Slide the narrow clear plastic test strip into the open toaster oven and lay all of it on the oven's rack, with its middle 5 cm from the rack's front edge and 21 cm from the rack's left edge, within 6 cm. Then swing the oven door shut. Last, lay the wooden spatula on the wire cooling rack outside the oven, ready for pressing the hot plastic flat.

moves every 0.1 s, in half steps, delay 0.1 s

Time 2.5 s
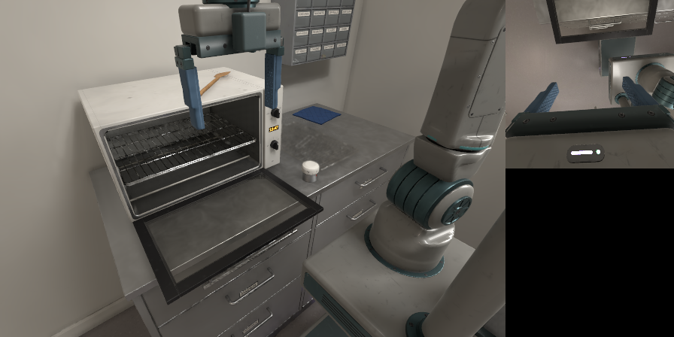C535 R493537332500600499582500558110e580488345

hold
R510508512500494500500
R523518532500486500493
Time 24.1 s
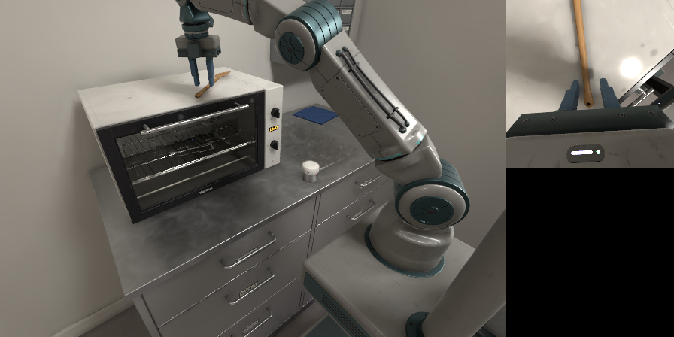C535 R462555440501600508598500482032e525517377

R495528503
R498518502
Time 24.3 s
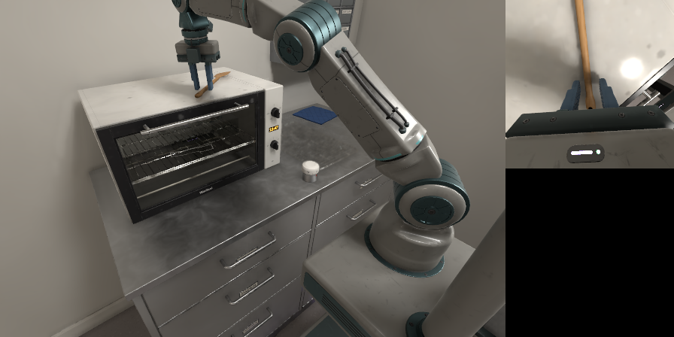C535 R461558440502600509598500482032e524517377

hold
hold
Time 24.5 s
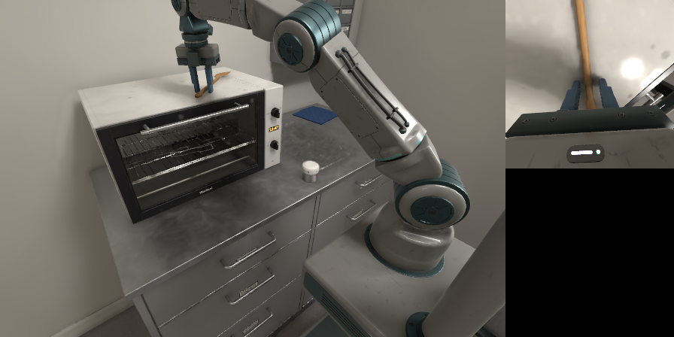C535 R461560441501600509598500482032e524517376

R500504500
R500508500
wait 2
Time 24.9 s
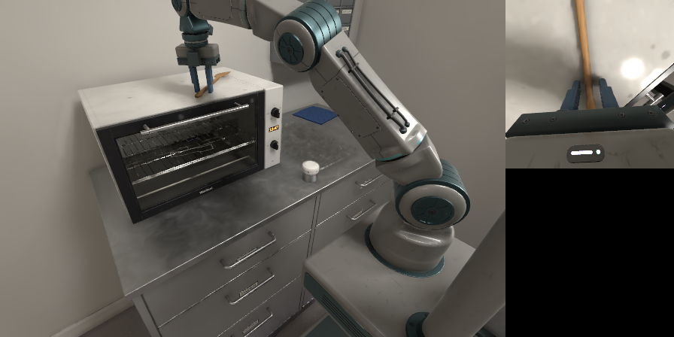C535 R461560441501600509598500482031e524517376

R500508500498500500469
hold
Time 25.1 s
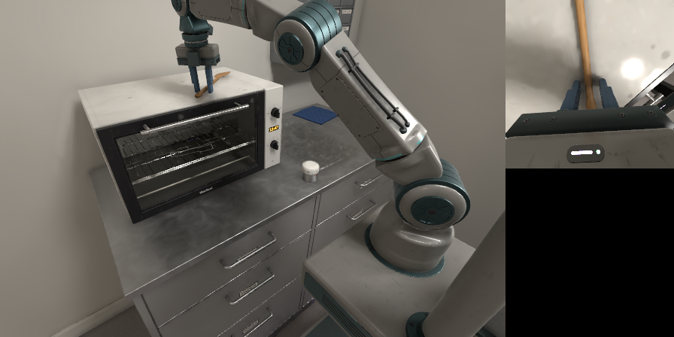C535 R461560441501600509598500482031e524517376

hold
hold
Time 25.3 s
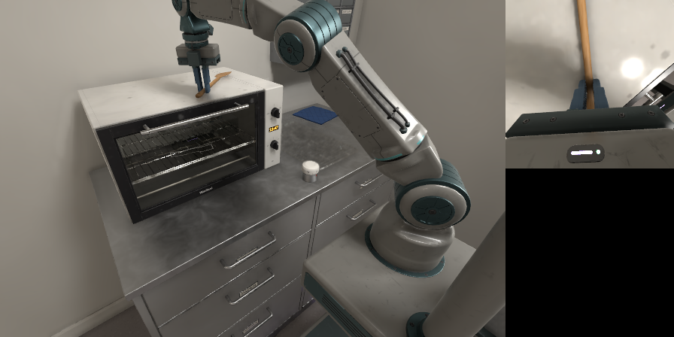C535 R462560440501600508598500482011e524517376

R498506500
R505494497
R512478492
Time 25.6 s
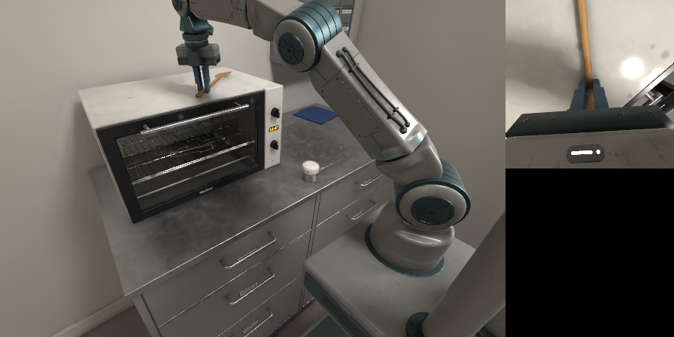C535 R462560440501600508598500482011e524517376

R518462487
R523452486e513484484
